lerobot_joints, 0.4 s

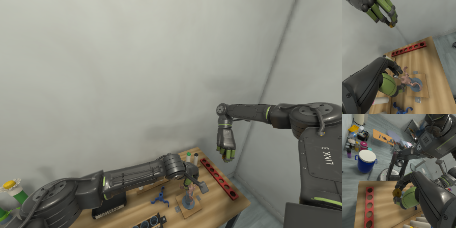R joints -52 121 32 75 136 -103 -143, 377 -448 244, -1 -2 -100, -83 56 0, 22, tips 13 29 124, 24 65 125, 6 66 125, -10 43 56, -22 42 51. L joints 79 -10 -92 85 58 -57 37, 373 -249 159, -1 0 -100, -44 90 1, 30, tips 15 -24 124, 24 -69 125, 6 -69 125, -10 -40 66, -21 -39 60. Torso joints 449. Base. Camera 108 -40 670, 82 -36 -44, -40 -92 0
{"right_j1.pos": -52.1, "right_j2.pos": 121.4, "right_j3.pos": 31.7, "right_j4.pos": 75.2, "right_j5.pos": 136.4, "right_j6.pos": -103.0, "right_j7.pos": -143.4, "right_grip.pos": 22, "right_thumb_x.pos": 13.1, "right_thumb_y.pos": 28.9, "right_thumb_z.pos": 124.4, "right_index_x.pos": 23.7, "right_index_y.pos": 64.5, "right_index_z.pos": 125.0, "right_middle_x.pos": 6.5, "right_middle_y.pos": 66.4, "right_middle_z.pos": 125.1, "right_ring_x.pos": -9.9, "right_ring_y.pos": 43.0, "right_ring_z.pos": 55.8, "right_little_x.pos": -22.0, "right_little_y.pos": 41.9, "right_little_z.pos": 50.5, "left_j1.pos": 79.0, "left_j2.pos": -9.6, "left_j3.pos": -92.3, "left_j4.pos": 84.7, "left_j5.pos": 58.5, "left_j6.pos": -57.4, "left_j7.pos": 37.0, "left_grip.pos": 31, "left_thumb_x.pos": 14.8, "left_thumb_y.pos": -24.3, "left_thumb_z.pos": 123.9, "left_index_x.pos": 23.9, "left_index_y.pos": -68.7, "left_index_z.pos": 125.4, "left_middle_x.pos": 6.3, "left_middle_y.pos": -69.0, "left_middle_z.pos": 125.0, "left_ring_x.pos": -9.5, "left_ring_y.pos": -40.2, "left_ring_z.pos": 66.3, "left_little_x.pos": -21.3, "left_little_y.pos": -39.2, "left_little_z.pos": 59.8, "t1.pos": 449.0, "forward.pos": 0.0, "left.pos": 0.0, "turn_left.pos": 0.0}

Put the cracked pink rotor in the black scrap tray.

{"right_j1.pos": -52.2, "right_j2.pos": 121.4, "right_j3.pos": 31.7, "right_j4.pos": 75.2, "right_j5.pos": 136.4, "right_j6.pos": -103.0, "right_j7.pos": -143.5, "right_grip.pos": 7, "right_thumb_x.pos": 15.9, "right_thumb_y.pos": 49.5, "right_thumb_z.pos": 118.1, "right_index_x.pos": 22.0, "right_index_y.pos": 55.0, "right_index_z.pos": 122.1, "right_middle_x.pos": 6.1, "right_middle_y.pos": 54.8, "right_middle_z.pos": 120.4, "right_ring_x.pos": -10.0, "right_ring_y.pos": 42.4, "right_ring_z.pos": 56.1, "right_little_x.pos": -21.4, "right_little_y.pos": 41.5, "right_little_z.pos": 50.8, "left_j1.pos": 74.6, "left_j2.pos": -9.5, "left_j3.pos": -91.6, "left_j4.pos": 83.9, "left_j5.pos": 54.6, "left_j6.pos": -57.7, "left_j7.pos": 35.8, "left_grip.pos": 23, "left_thumb_x.pos": 14.9, "left_thumb_y.pos": -27.1, "left_thumb_z.pos": 123.9, "left_index_x.pos": 23.9, "left_index_y.pos": -65.0, "left_index_z.pos": 125.4, "left_middle_x.pos": 6.3, "left_middle_y.pos": -66.7, "left_middle_z.pos": 124.9, "left_ring_x.pos": -9.5, "left_ring_y.pos": -40.2, "left_ring_z.pos": 65.3, "left_little_x.pos": -21.3, "left_little_y.pos": -39.1, "left_little_z.pos": 58.8, "t1.pos": 449.8, "forward.pos": 0.0, "left.pos": 0.0, "turn_left.pos": 0.0}
